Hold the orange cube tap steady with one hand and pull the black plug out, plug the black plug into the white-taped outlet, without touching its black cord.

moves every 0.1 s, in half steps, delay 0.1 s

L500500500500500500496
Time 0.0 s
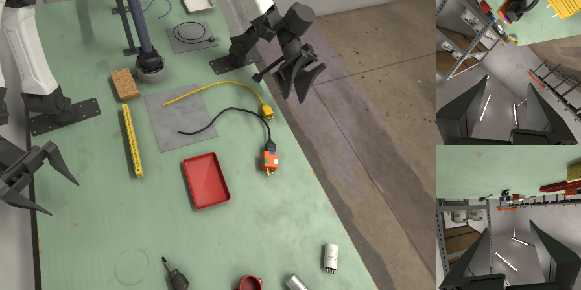C564 R430647283581536454546508588075 L568647355522517404578556527075

L503502495504502500500
L504506486512504499497
L499510473524508496500
L489512462537514491497
L478516454552524485500
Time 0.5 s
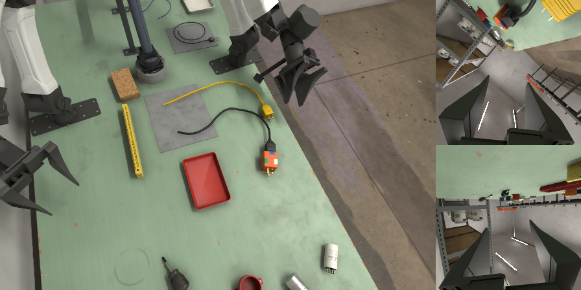C564 R430647283581536454546508588075 L567649351517531406581551531065

L469522454560530482500
L465524457561536478500
L466524460562540476495
L472522460559542475500
L476520462555544473500
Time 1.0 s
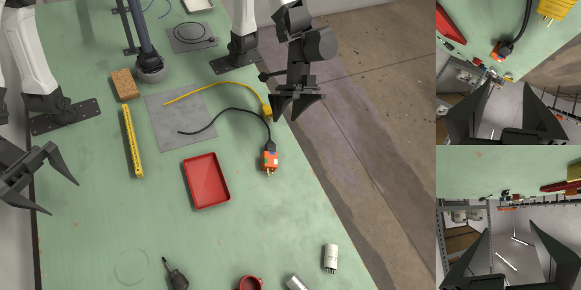C564 R430647283581536454546508588075 L560654341501571430595521522060

L477520465550546475500
L480524468544544477500
L484530473535534481500
L491534478526524488497
L493532488516514494497
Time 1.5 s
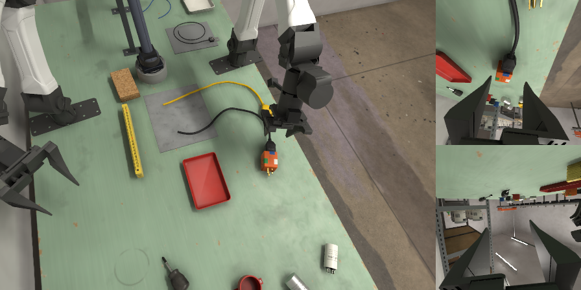C564 R431647283581536454546508588075 L555660334497590457600501495059

L496530494508506497500
L496520498
L498514499
hold
hold
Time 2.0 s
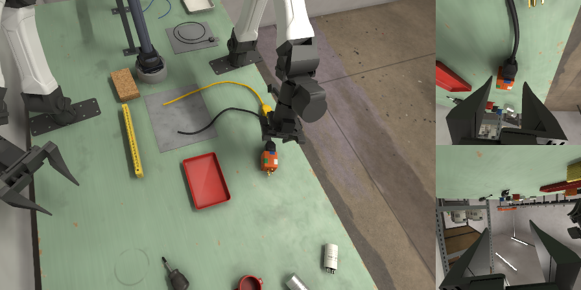C564 R430647283581536454546508588075 L555664333497591460600500492057

L499512502504500502497
L498520499
L497528496505500504495
L499536493505498504500
L497546492505498504497
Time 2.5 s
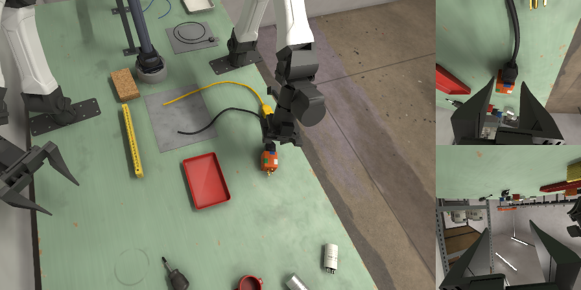C564 R430647283581536454546508588075 L555668332495592462600502493047

L501548494
L497542496
L495534497
L496528498503500504500
hold
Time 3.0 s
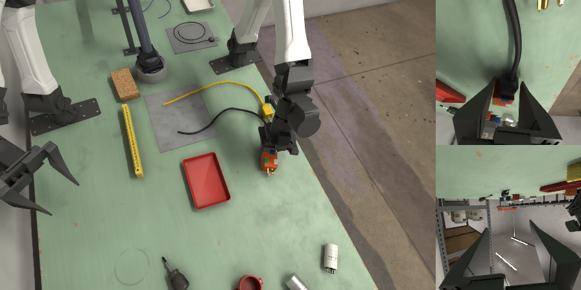C564 R431647283581536454546508588075 L555675331495593462600503493047

hold
hold
L496506500500500500460
L496506500500500500460
L497506501500500500462
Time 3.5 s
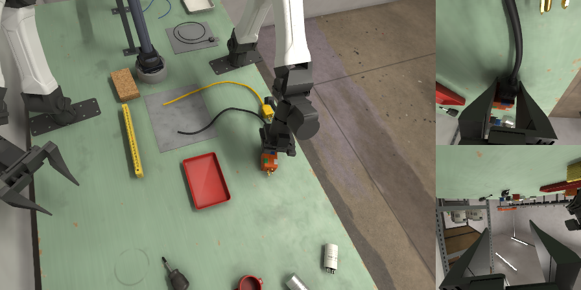C564 R430647283581536454546508588075 L555676331495593463600503493029

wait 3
L499488497497500501500
L499468493496500500500
L494446493
R502500501 L493422488494498499500
R510494502505498498500 L478398481
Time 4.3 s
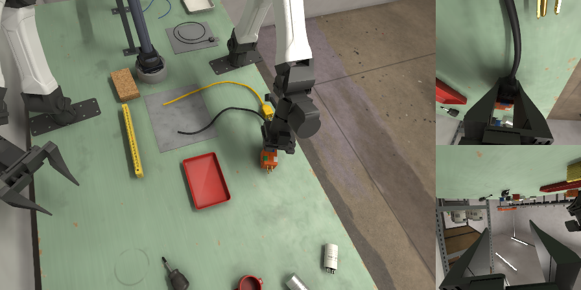C564 R431647283581536454546508588075 L554670332494594465600504494029

R519488507511496496500 L460380477491498500500
R542470513521490492500 L441368479492498503500
R566454520531484490497 L433366483494496504500
R587436526541480488500 L426372487497496505500
R600426532550478488500 L422378487499496506500
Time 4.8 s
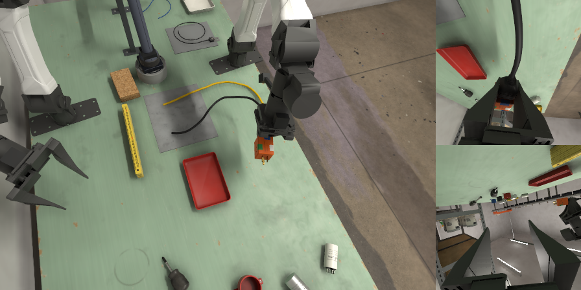C564 R442639287587538470537488592072 L541644329493593464600506495029

R607420535555476491500 L419388484497490507500
R609422536555474495500 L416400482493480510500
R609426536556474498500 L411416482487468514500
R611426537556476502497 L403428480480456519500
R607426535557476507500 L400454481476446526500
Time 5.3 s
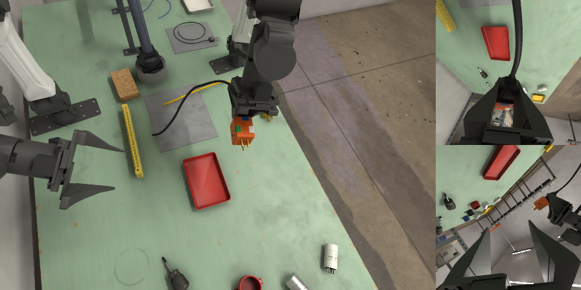C564 R468621295592540505519446582069 L520622326492590457598516514029

R606426537557476511500 L399466483474440532500
R598436540560480518500 L411470487473444534500
R586454543561484525500 L426470487475454530500
R568478539559490530500 L448472489481468522500
R553498532553494532500 L466478488484478515500
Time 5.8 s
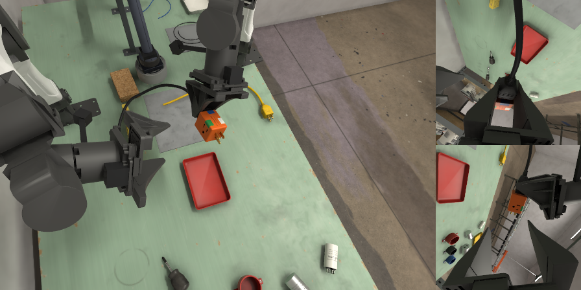C564 R490607303582543538520417552069 L501619324493581442578540547029

R535508523543496527500 L482482491489488510500
R524508516529498518500
R511506510515500510500
R507502503507500503500
hold
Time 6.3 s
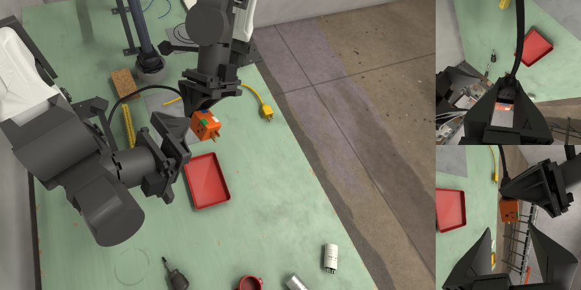C564 R495608306576545547531411534069 L499620323494581441575543551029

R504502502
hold
hold
hold
R506502510504500502497
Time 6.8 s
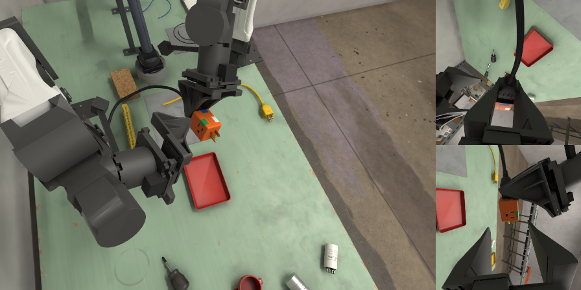C564 R495608306576545547531411534069 L499620323494581441575543551029

R511504519505502503494
R519510529509504504500
R525510536509506504495
R529508536505504503500
R529508532502502501496
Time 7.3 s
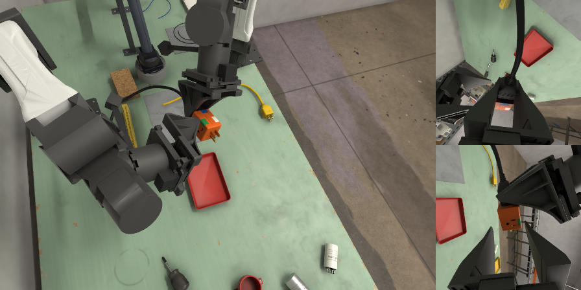C564 R500612312576544548535410526058 L499620323494581441575543551029

R530510525
R528512524
R522510519
R515504514
hold
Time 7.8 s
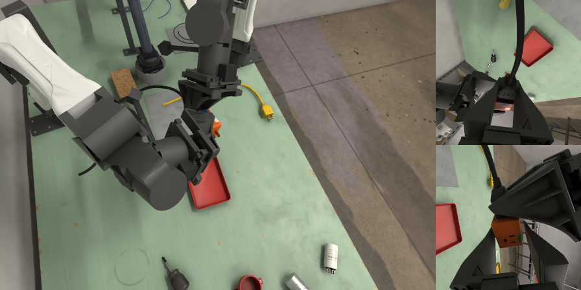C564 R507615317575544549536410526054 L499620323494581441575543551029

hold
hold
R501496503498500499460
R501496503498500499460
R501496503498502499460
R500494504498502499490
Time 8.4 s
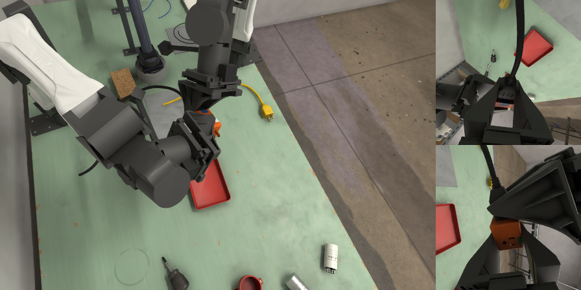C564 R507615317575544549536410526040 L499620323494581441575543551029

R500496504498500499490
R500496504498500499490
hold
hold
hold
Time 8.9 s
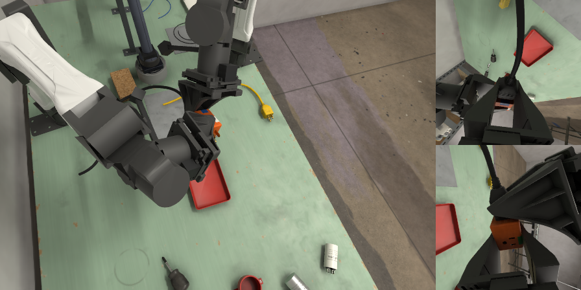C564 R507615316576544548536410526039 L499620324493581441575543550029

hold
R517510446479512492500 L457504557516516512500
R534522390458524487500 L421524620542534522500
R549526342441536481500 L396528681567546532500
R559524298426546474500 L373526734587556541500
R562520266414556470500 L360520768599560549500
R561514255411558469500 L358514780604560552500
R543502317436544476500 L398504706575544538500
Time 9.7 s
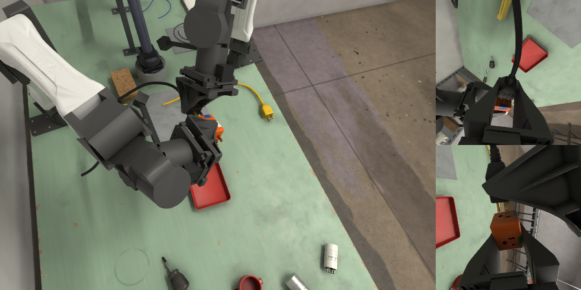C564 R512618299585547525534416542039 L487624345475592469580538546029

R499488484496504498500 L510480511504496506500
R489486603529476509500 L566476385457468488500
R481480633540466510500 L571470350440466482500
R484474599529476505500 L548472390455478487500
hold
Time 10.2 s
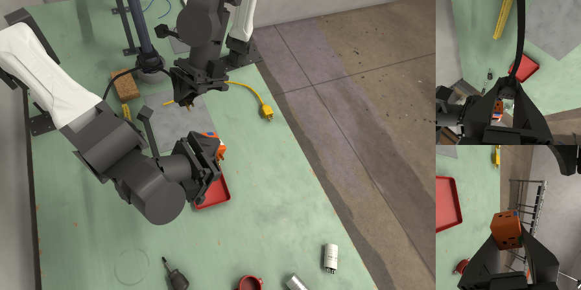C564 R509618310578547541537412531039 L495621330487584448576542549029

R494478517502496496500 L505492485494498499500
R496482509
hold
hold
hold
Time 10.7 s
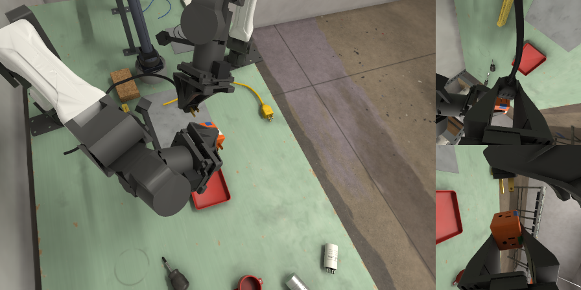C564 R509618311578547542537412531039 L496621329487584447576542549029

hold
R499474506499498493500 L504490497489506499500
R501468507 L509488500482512496500
R501462507500500491500 L515494505474522490500
R499458511 L521502508467532486500
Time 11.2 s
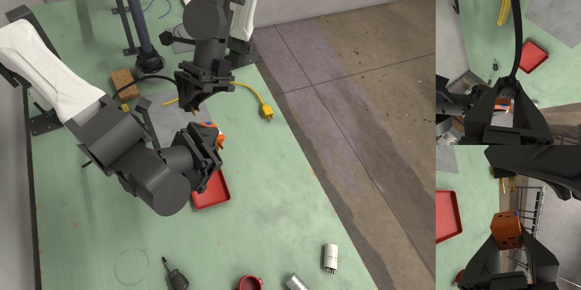C564 R509617311578547542537412530039 L497621330486580442581543540029

R500456513502498492500 L532504511465544481500
R501456516503496493500 L543500512464552478500
R502452519 L550494506467558476500
R502454519503498493500 L554492503470562475500
R501456521505498494500 L554488493474564475500
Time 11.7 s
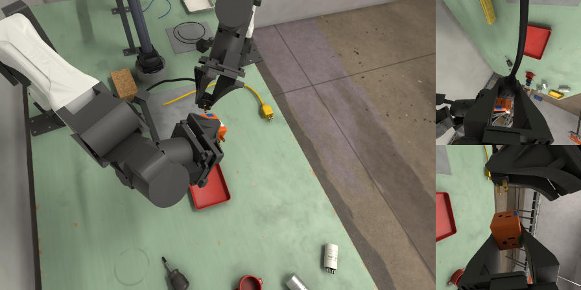C564 R510611313579545543535411529039 L507623332471568433595530490029

R501456521505498494500 L553484486478564476500
R501452521503496493500 L552478478478566476500
R501450521502496492500 L549472472477566478500
R500452520502496492500 L542468467477566478500
R500462518503498493500 L536468466479562479500
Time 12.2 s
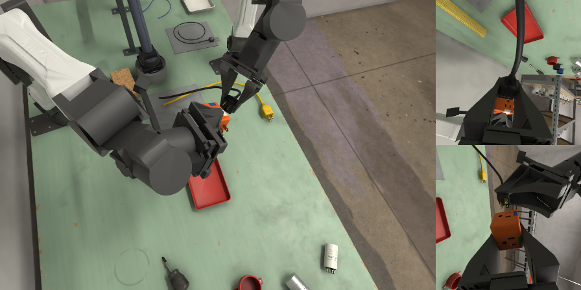C564 R510605316579542544533410527039 L519619328450566444578505438029

R499468515 L526472468482554482500
R498472514503498495500 L516478475486542487500
R497472512 L509484480490528493500
L504488486493516497500
hold
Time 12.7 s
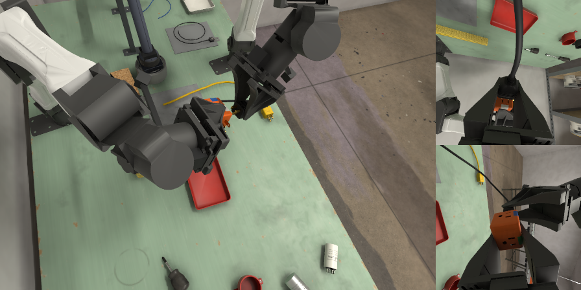C564 R511604317579542545533409525039 L523615322442567454555491417029

hold
L500494496
hold
hold
hold
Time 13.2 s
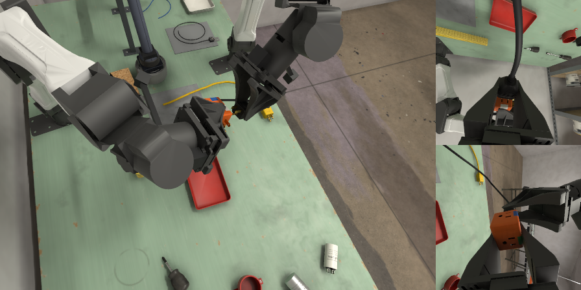C564 R511604317579542545533409525039 L524615322442567454554490417029

L494496493503500504500
L489494490504498506500
L490494489
L491494491501498503500
hold
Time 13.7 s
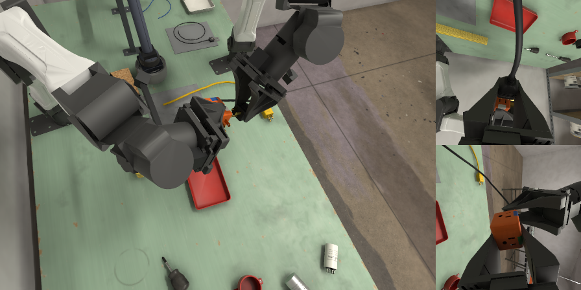C564 R511604317579542545533409525039 L523614321441567455556493417029

hold
hold
hold
L488492497498500504500
L481488498
L481488493
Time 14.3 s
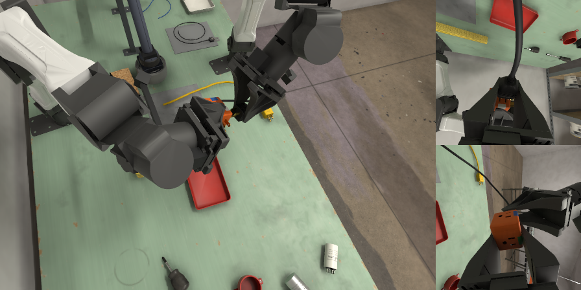C564 R511604317579542545533409525039 L522614321441567455556494417029

L485492489
L490490484498500499500
L490492484
L490492489
R497478512 L487490490497500501500
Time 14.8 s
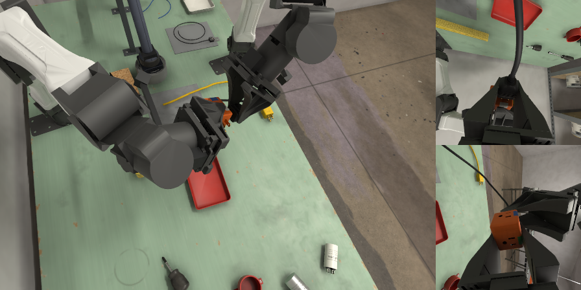C564 R511604317579542545533409525039 L519613319440567455556494417029

R503486517500496496500 L470474479488508507500
R509496524501494498500 L451454468476514513500
R515506529502492501500 L432432461465522519500
R520514536501490503500 L415414455456530523500
R520516536503490504500 L416412458456530523500
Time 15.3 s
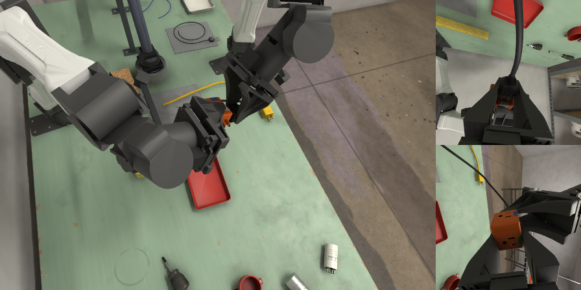C564 R511604317579542545533409526039 L517612319439565455555494417029

L418416459456530523500
hold
L421418460
hold
hold
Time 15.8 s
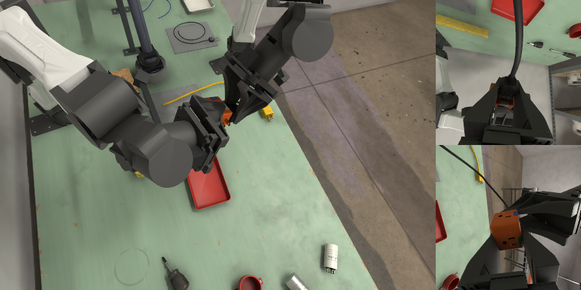C564 R511604317579542545533409526039 L516611318439564454555493417029

hold
hold
hold
hold
hold
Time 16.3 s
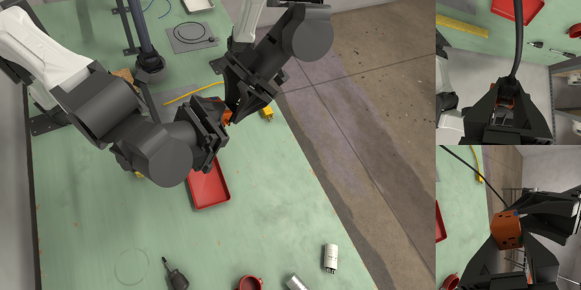C564 R511604317579542545533409526039 L516611318439564454555493417029

R533558538503490512500 L386370461439544531500
R543592540501490521500 L353326464421558540500
R547610546501490527500 L333300465412568545500
R550624553501490529500 L318280469404576548500
R552630558502488532500 L309266473396580550500
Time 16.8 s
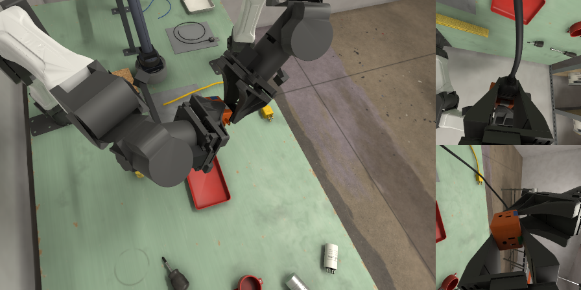C564 R511604317579542544533410527039 L515610317437563455553493416029

R555634566502486532500 L301254481390584554500
R558636565 L301248485387586555500
R559638566501486531500 L299242489387588557500
L299238491386590559500
R562640565 L295234493383590560500
hold
L295234493
R560640564499484530500
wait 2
R547598546501490521500 L349306477413564543500
R533560529501492512500 L400374468442540530500
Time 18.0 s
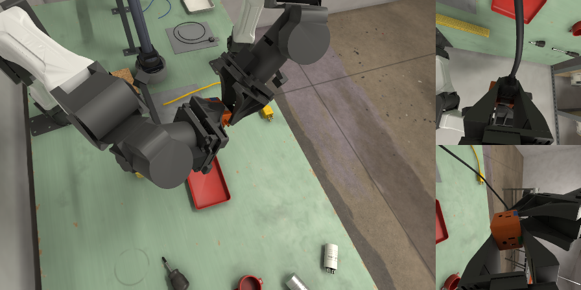C564 R511605317579543545534410527039 L514610317437564456552493415029

R519532520502494505500 L436420476462524520500
R506506510500498500500 L470456488480510510500
R494480504498500495500 L507498503498496499500
R485460499498500490500 L533526515512488493500
R491468500499500493500 L519512507505492498500
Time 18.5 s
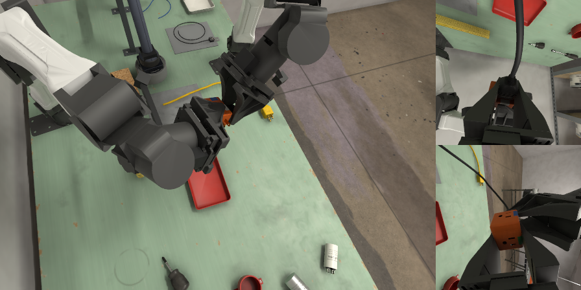C564 R511605317579542545533409526039 L516612318440567456555494417029

R499480506498498495500 L495490497496500505500
R501484507 L492488494493502506500
L494488493
L494488495
R500484504
R500484504498498495527
hold
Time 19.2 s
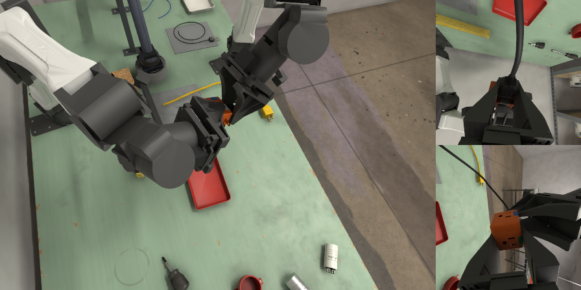C564 R511605317579542545533409526064 L516612318439566456554494416029

hold
hold
R498484504
R492480498 L492488494
R481478493500498496500 L492488494495502502500
R467474482 L496486498496502500500
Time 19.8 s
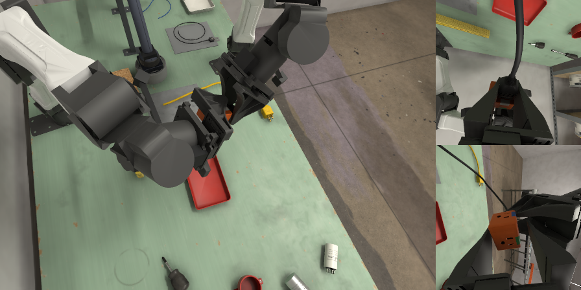C564 R509603316579541546532409526066 L516612318439566456554494416029

R449474472500500500500 L503486504495502496500
R431470474495500497500 L515488510492504485500
R416474480490500493500 L530490516491506473500
R407476491485500489500 L548492529489512457500
R402474502481500484500 L560494542491516445500
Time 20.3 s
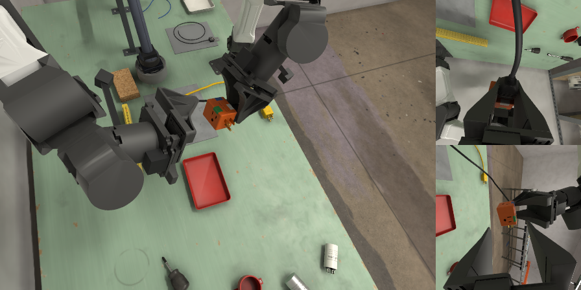C564 R491598311581541542529410533066 L524614322453578458547482414029

R416474509483500485500 L571490547491522436500
R442480510488500488500 L573490548492524434500
R468488507 L574494549499526433500
R486494507499498497500 L573502546503528437500
R494496504 L568518530508526451500
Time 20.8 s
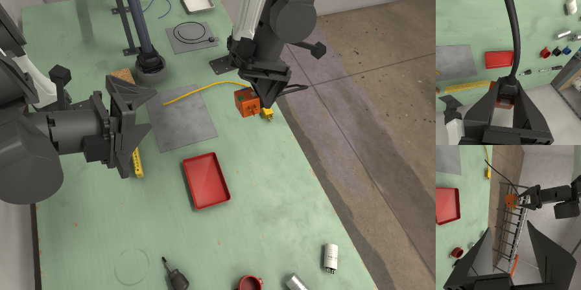C564 R481595312583540539523411540066 L542616332492593464513465407029

L558538517512524466500
L549572495519518489500
L544598477523512507500
L539614459522508519500
L534618452521508526500
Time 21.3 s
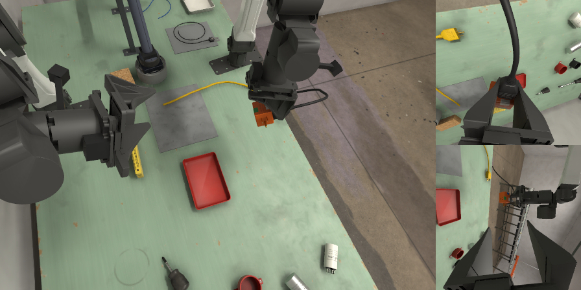C564 R481595312583540539523411540066 L551634330491598480501480402029

L533620454519506529500
L534618456519502531500
L533608458514500531500
L530598459510500529500
L524584467507500523500
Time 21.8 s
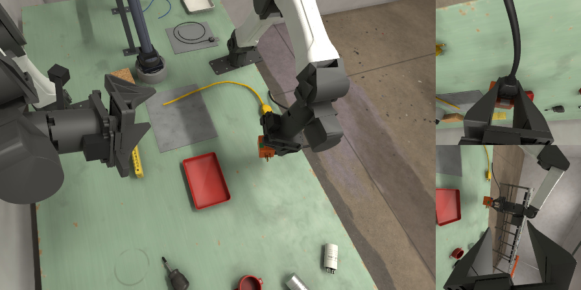C564 R481595312583540539523411540066 L558662321467594498501498400029

L516570476503500517500
L508556488500500509500
L502548496500500504500
L497540501
L496536503
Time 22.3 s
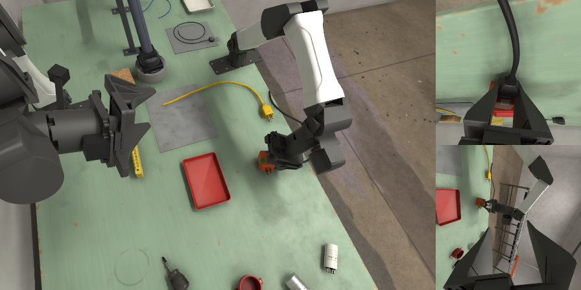C564 R481595312583540539523411540066 L560674319460592499502500400029

L500532504
L500534504
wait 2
L500524504
L500516504504502497517
L502514505
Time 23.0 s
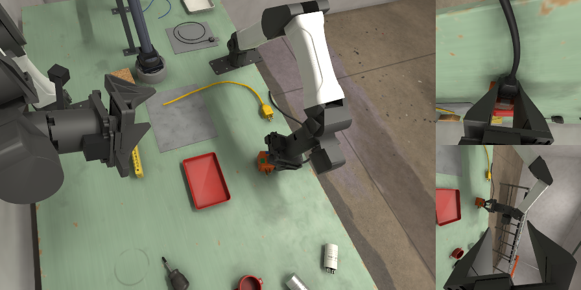C564 R481595312583540539523411540066 L560674319459591498503499400031

hold
hold
L498514504503502499505
L498506504
L499494502503502499506
